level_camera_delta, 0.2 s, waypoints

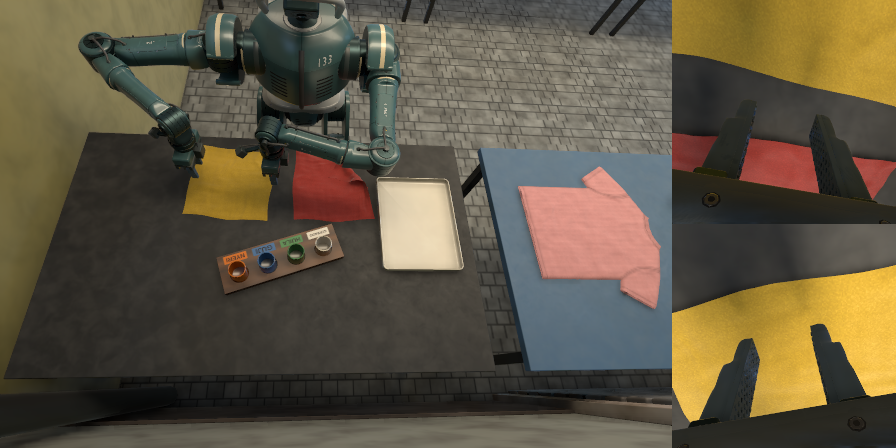R -357 936 597, -1 100 0, 6 0 100, 40. L -114 933 584, 0 100 0, 6 0 100, 41. Base. Camera 1796, 7 91 41, 100 -8 0

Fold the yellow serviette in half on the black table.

R496506500 L493507501500501500500
